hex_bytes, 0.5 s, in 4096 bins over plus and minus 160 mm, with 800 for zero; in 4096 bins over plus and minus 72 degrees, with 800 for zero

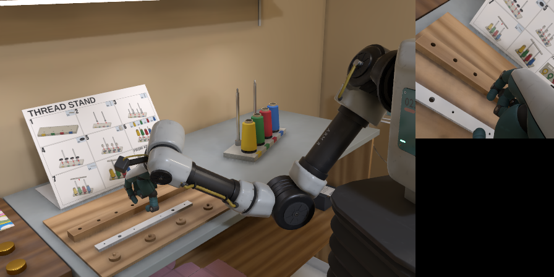R -181 461 803, 0 100 0, -68 0 73, 28, tips 16 18 108, 16 77 111, 6 44 74, -10 40 66, -21 39 59. Base. Camera 523, -2 34 94, 100 5 0

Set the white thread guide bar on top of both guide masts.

7B57F68B1800800800C878008307EF8147A37AE8008037FF800800800800800800800800800
